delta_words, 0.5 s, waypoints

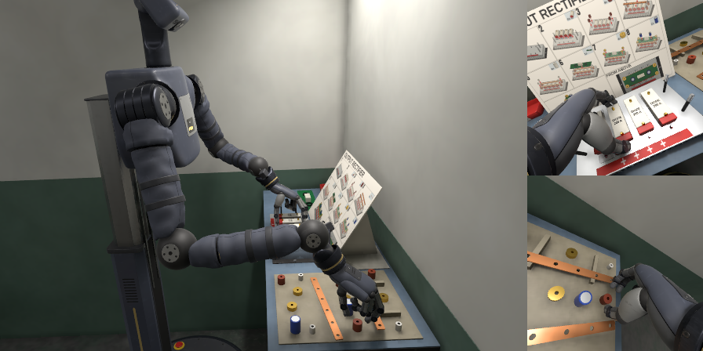R 197 574 671, 0 100 0, 95 0 -33, 33, tips 15 23 125, 24 71 125, 6 70 125, -10 40 66, -21 39 59. L 73 556 1137, 1 95 -32, -100 1 -1, 77, tips 16 -2 124, 24 -94 125, 6 -94 125, -11 -43 56, -22 -42 51. Base. Camera 1475, -1 32 95, 100 4 0

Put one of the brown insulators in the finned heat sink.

R right 0 ccw 1 open 1t500500499i500500500m500499500r500500500l500500501 L up 10 tipaway 0 open 17t500511500i500493500m500492500r500502506l501502504 B500500499
